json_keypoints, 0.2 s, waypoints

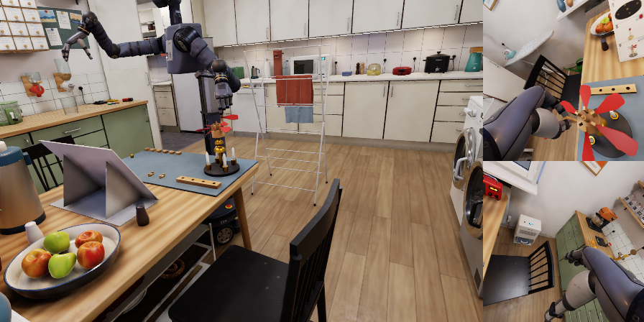R 608 -58 1314, 0 0 -100, 100 1 0, 96, tips 15 -12 123, 21 106 124, 4 106 125, -13 107 122, -28 104 102. L 135 666 1027, 0 0 -100, -42 -91 0, 0, tips 15 -39 124, 16 -56 125, 7 -45 62, -10 -43 56, -22 -41 51. Base. Camera 681 1790 1270, -46 -82 -35, -86 51 -7
{"right": {"points": [607.8, -58.5, 1433.7, 549.5, -58.9, 1313.8, 665.5, -58.0, 1313.5], "thumb": [14.9, -12.1, 123.1], "index": [21.1, 105.6, 124.2], "middle": [4.0, 106.3, 125.3], "ring": [-12.5, 106.7, 121.6], "little": [-28.2, 104.4, 102.2]}, "left": {"points": [135.1, 666.0, 1147.3, 130.7, 656.5, 1027.3, 139.0, 674.6, 1027.2], "thumb": [15.2, -39.2, 124.2], "index": [16.1, -55.7, 125.1], "middle": [6.8, -45.4, 62.5], "ring": [-10.2, -43.2, 55.8], "little": [-21.7, -41.4, 50.9]}, "base": [0.0, 0.0, 0.000]}

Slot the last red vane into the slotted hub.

{"right": {"points": [608.0, -58.6, 1433.6, 549.7, -59.1, 1313.8, 665.7, -58.1, 1313.4]}, "left": {"points": [135.1, 664.9, 1128.9, 130.5, 655.9, 1008.9, 138.9, 674.1, 1008.9], "thumb": [16.0, -46.6, 121.1], "index": [17.0, -48.1, 122.3], "middle": [6.7, -44.8, 62.6], "ring": [-10.5, -42.7, 56.0], "little": [-21.1, -40.9, 51.4]}}
